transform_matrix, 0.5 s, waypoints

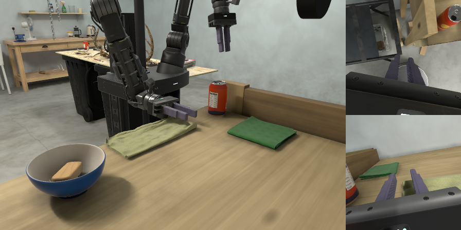R 598 -317 41, 100 1 -3, 1 -100 6, 36. L 481 45 213, 24 -9 -97, -38 -93 0, 20. Camera 1108 -916 339, -65 67 -36, 72 70 0
right matrix: 0.024 0.012 1.000 0.598 0.058 -0.998 0.011 -0.317 0.998 0.058 -0.025 0.041; gripper: 0.036
left matrix: 0.894 -0.377 0.242 0.481 -0.365 -0.926 -0.095 0.045 0.260 -0.004 -0.966 0.213; gripper: 0.020

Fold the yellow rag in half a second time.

right matrix: 0.025 0.013 1.000 0.594 0.058 -0.998 0.011 -0.316 0.998 0.057 -0.026 0.027
left matrix: 0.894 -0.376 0.242 0.481 -0.364 -0.926 -0.095 0.045 0.260 -0.003 -0.966 0.213
